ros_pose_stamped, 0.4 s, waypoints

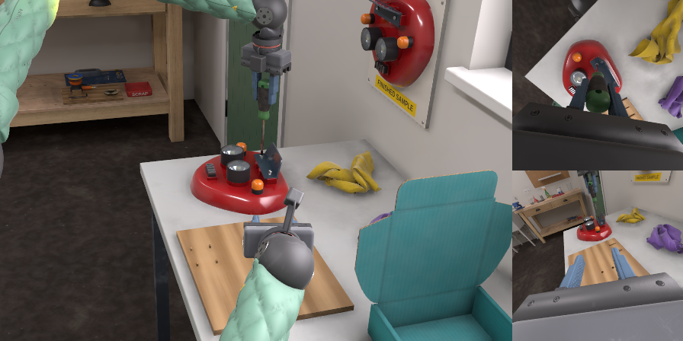R 669 209 963, -16 95 -27, 99 16 -1, 50. L 595 717 995, 0 3 -100, 89 -45 -1, 32. Camera 741 -808 1608, -9 88 -47, 99 12 4
right_pose: {position: {x: 0.6687, y: 0.2095, z: 0.9632}, orientation: {x: -0.516, y: -0.605, z: -0.390, w: 0.464}}
right_gripper: {position: 0.0500}
left_pose: {position: {x: 0.5950, y: 0.7166, z: 0.9953}, orientation: {x: -0.851, y: -0.526, z: -0.008, w: 0.010}}
left_gripper: {position: 0.0324}

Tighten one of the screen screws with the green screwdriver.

right_pose: {position: {x: 0.6687, y: 0.2094, z: 0.9631}, orientation: {x: -0.516, y: -0.605, z: -0.390, w: 0.464}}
left_pose: {position: {x: 0.5960, y: 0.7165, z: 0.9912}, orientation: {x: -0.995, y: -0.094, z: -0.008, w: -0.009}}
left_gripper: {position: 0.0001}
